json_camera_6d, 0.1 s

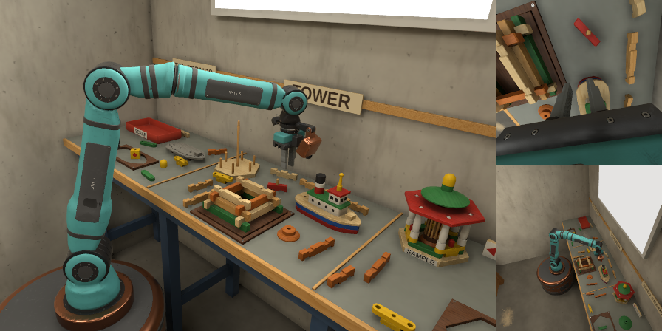R 136 -5 1262, -1 91 42, 72 -28 63, 26. Base. Camera 636, 4 -92 -40
{"arm": {"position": [0.136, -0.005, 1.262], "rotation": [-0.691, -0.309, 0.654, 0.723, -0.280, 0.631], "gripper": 0.026}, "base": [0.000, 0.000, 0.000]}

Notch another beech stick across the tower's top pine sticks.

{"arm": {"position": [0.191, -0.015, 1.300], "rotation": [-0.678, -0.314, 0.665, 0.735, -0.290, 0.613], "gripper": 0.026}, "base": [0.000, 0.000, 0.000]}
